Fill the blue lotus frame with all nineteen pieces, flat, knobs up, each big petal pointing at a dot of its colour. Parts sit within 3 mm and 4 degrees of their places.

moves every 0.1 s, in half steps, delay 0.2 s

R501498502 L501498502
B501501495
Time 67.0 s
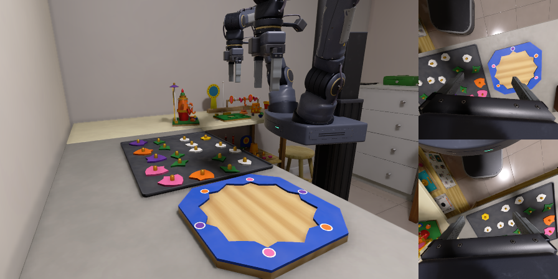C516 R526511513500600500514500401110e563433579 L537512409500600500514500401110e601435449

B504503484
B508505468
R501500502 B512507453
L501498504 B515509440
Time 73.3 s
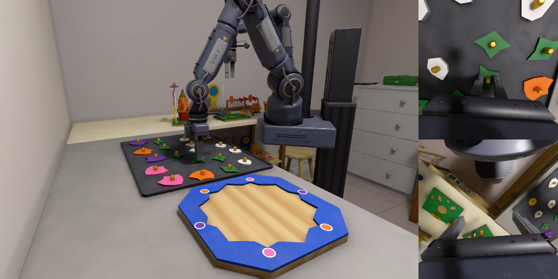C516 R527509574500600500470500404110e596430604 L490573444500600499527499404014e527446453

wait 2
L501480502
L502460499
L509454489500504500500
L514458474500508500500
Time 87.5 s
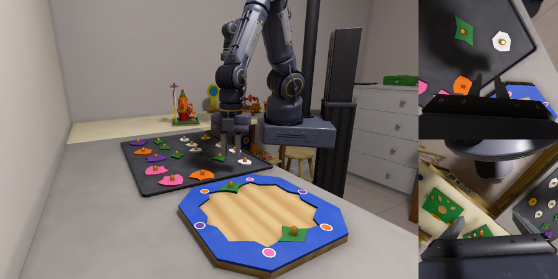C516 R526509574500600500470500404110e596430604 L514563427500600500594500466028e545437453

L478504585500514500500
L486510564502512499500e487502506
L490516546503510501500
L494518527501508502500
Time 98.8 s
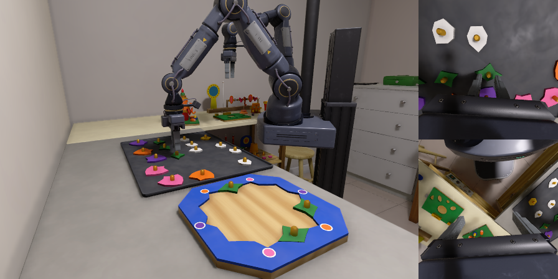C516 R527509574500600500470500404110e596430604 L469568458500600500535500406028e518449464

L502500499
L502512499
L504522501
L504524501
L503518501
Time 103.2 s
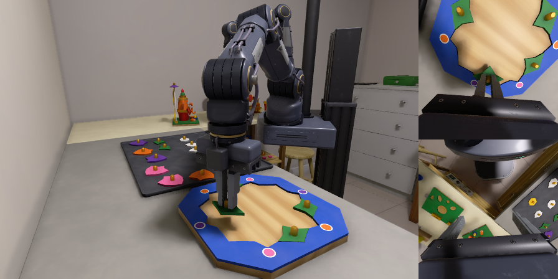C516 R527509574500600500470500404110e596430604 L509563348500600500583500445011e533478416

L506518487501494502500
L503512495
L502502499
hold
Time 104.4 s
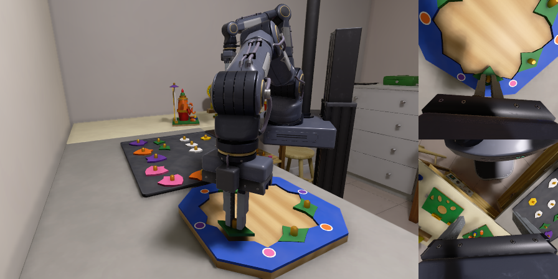C516 R527509574500600500470500404110e596430604 L511567342500600500587501450011e534484413

L503500501
L503504501
L501508502
L501510502
L501510502
L503506501
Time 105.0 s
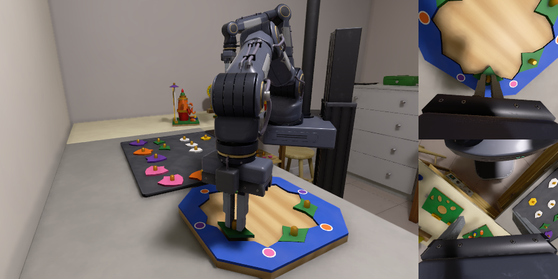C516 R527509574500600500470500404110e596430604 L511569342500600501587501450011e534485413

L502502499
L499500498
hold
hold
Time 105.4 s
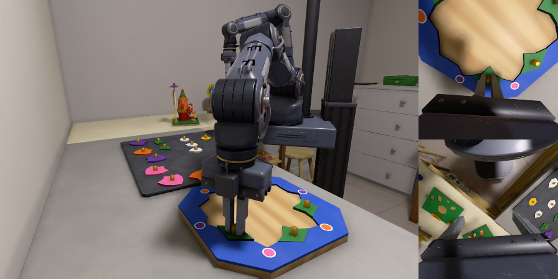C516 R527509574500600500470500404110e596430604 L511570342500600500587501450011e534486413

L500498500498500501500
hold
hold
L500498500500500500517
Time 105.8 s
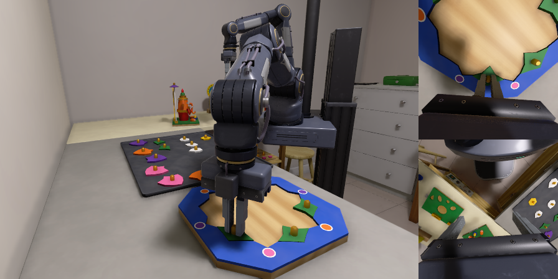C516 R527509574500600500470500404110e596430604 L511571342500600500587500450011e533486413

hold
hold
hold
hold
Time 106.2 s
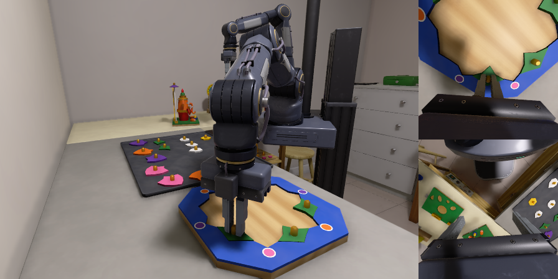C516 R527509574500600500470500404110e596430604 L511571342500600500587500450021e533486412

hold
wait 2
L503486501
L501474504
L496468514500502500500
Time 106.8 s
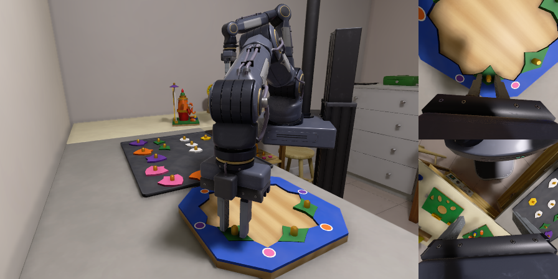C516 R527509574500600500470500404110e596430604 L510570342500600500587500450028e533486413

L492468528500506500500
L484476547500508500500
L475482565500510500500
L467490583500510500500
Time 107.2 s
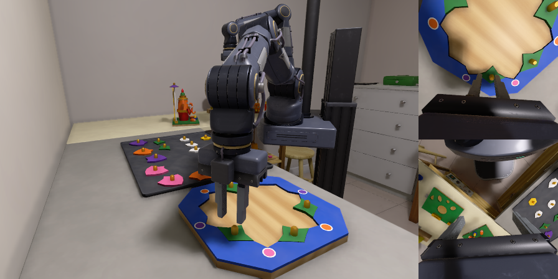C516 R527509574500600500470500404110e596430604 L508564347500600500585500447028e532477417

L462494595500510500500
L462496599500508500500
L462496599500508500500
L462498599500510500500
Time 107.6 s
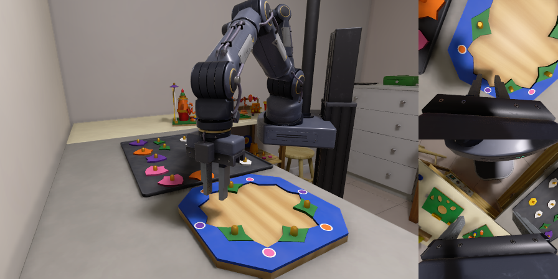C516 R526509574500600500470500404110e596430604 L500563366500600500581500441028e529464428

L459498604500510500500
L460498602502510499500
L460498600502510499500
L460498600500510500500
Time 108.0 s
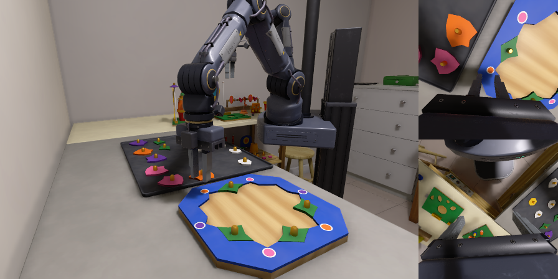C516 R526509574500600500470500404110e596430604 L492563388500600500577500436028e527455438

L460498602500510500500
L462496599501510502500
L460498602501510502500
L462498599500508500500
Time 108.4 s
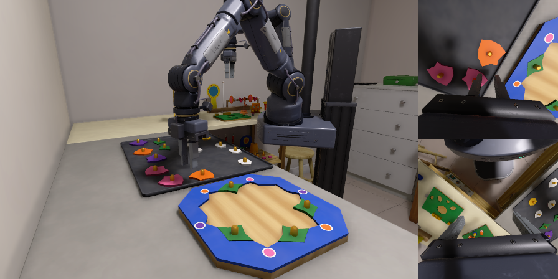C516 R526509574500600500470500404110e596430604 L483563409500600500572500430028e526450447

L460498602502510499500
L460498602502510499500
L460498602500510500500
L460498600500510500500
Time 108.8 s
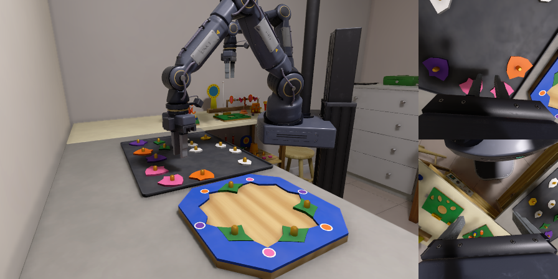C516 R526509574500600500470500404110e596430604 L474563430500600500567500425028e523448455

L461498597500510500500
L462498599500508500500
L460498602501510502500
L460498602501510502500
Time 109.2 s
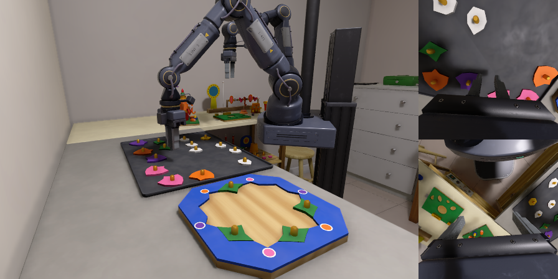C516 R527509574500600500470500404110e596430604 L467563449500600500562499421028e520448462

L461498597500510500500
L466500587502510499500
L470502575502510499500
L477510558500508500500
